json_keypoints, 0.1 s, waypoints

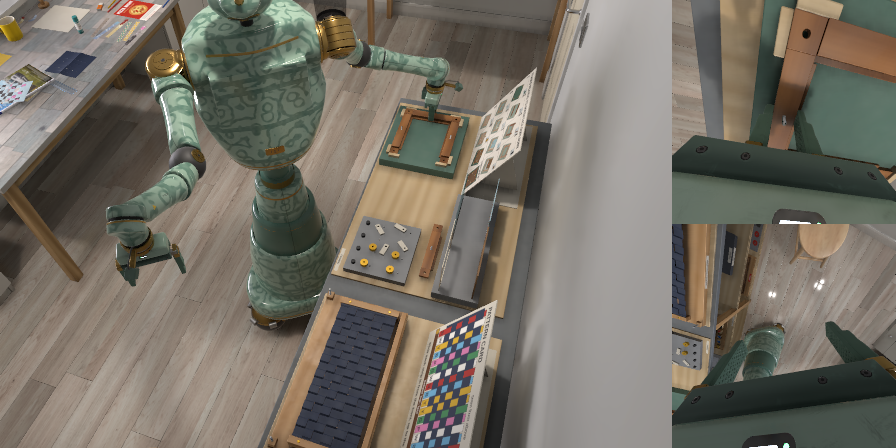R 575 -360 403, 0 1 -100, 0 -100 -1, 110. L -100 628 64, 0 0 -100, 83 -56 0, 29. Base. Camera 1414 -76 1510, -61 12 -79, 26 96 -6
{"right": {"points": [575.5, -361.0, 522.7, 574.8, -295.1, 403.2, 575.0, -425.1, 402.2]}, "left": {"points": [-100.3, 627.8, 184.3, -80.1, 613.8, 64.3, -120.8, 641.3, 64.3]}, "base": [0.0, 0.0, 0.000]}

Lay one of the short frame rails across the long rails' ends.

{"right": {"points": [575.0, -360.0, 522.8, 575.0, -294.9, 402.8, 575.0, -424.9, 402.8]}, "left": {"points": [-101.3, 627.0, 183.3, -73.4, 609.9, 63.5, -126.6, 645.9, 63.2]}, "base": [0.2, 0.0, 0.000]}
